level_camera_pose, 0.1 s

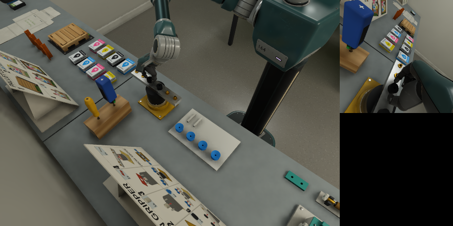R -121 616 604, 0 100 -1, -72 1 70, 18, tips 15 24 125, 15 69 126, 6 44 74, -10 40 66, -21 39 59. Base. Camera 765, -5 82 57, 100 6 0
R470654401500600499428501570018t500500500i500500500m500500500r500500500l500500500 B500500500

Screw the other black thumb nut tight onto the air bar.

R470654401500600500404501528018
